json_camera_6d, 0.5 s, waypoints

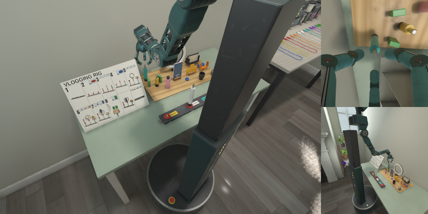R -107 -306 1154, 0 65 76, 2 76 -65, 43, tips 0 -30 153, 26 15 152, -26 15 152. Base. Camera 846, 0 -65 -76
{"arm": {"position": [-0.107, -0.306, 1.154], "rotation": [1.000, -0.013, 0.010, 0.017, 0.758, -0.652], "gripper": 0.043, "thumb": [0.000, -0.030, 0.153], "index": [0.026, 0.015, 0.152], "middle": [-0.026, 0.015, 0.152]}, "base": [0.000, 0.000, 0.000]}

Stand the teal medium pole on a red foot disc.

{"arm": {"position": [-0.108, -0.236, 1.235], "rotation": [1.000, -0.017, 0.014, 0.022, 0.750, -0.661], "gripper": 0.043, "thumb": [0.000, -0.030, 0.152], "index": [0.025, 0.015, 0.152], "middle": [-0.026, 0.014, 0.153]}, "base": [0.000, 0.000, 0.000]}
